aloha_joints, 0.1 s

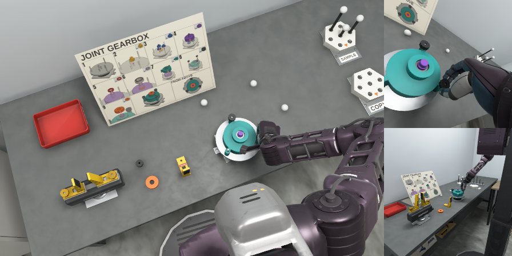R joints 42 53 -104 104 -2 -64 120, 369 -246 102, -1 0 -100, 91 -42 -1, 20, tips 13 22 104, 20 55 105, 5 54 105, -8 35 47, -18 35 43. Torso joints 927. Base. Camera 101 61 1207, 31 -9 -95, -28 -96 0
[0.731, 0.932, -1.822, 1.809, -0.029, -1.123, 2.097, 0.25, 0.013, 0.022, 0.104, 0.020, 0.055, 0.105, 0.005, 0.054, 0.105, -0.008, 0.035, 0.047, -0.018, 0.035, 0.043, 0.927, 0.000, 0.000, 0.000]

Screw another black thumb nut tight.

[0.731, 0.945, -1.834, 1.809, -0.074, -1.079, 2.065, 0.32, 0.013, 0.018, 0.104, 0.020, 0.059, 0.105, 0.005, 0.058, 0.105, -0.009, 0.034, 0.048, -0.018, 0.035, 0.043, 0.927, 0.000, 0.000, 0.000]
